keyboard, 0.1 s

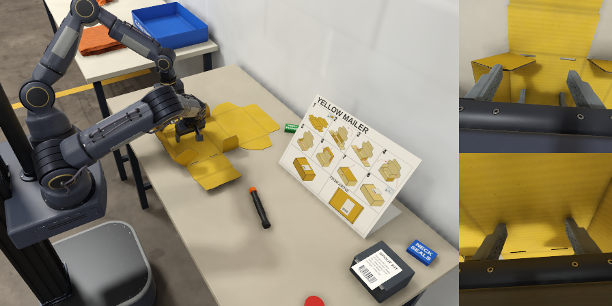R -175 954 1164, -21 90 38, -87 0 -49, 80. L -244 869 1238, -2 100 -1, 87 2 49, 89. Base. Camera 972, 0 67 74, 100 0 0

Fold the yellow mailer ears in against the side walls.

L> d7 f3 w4 x1
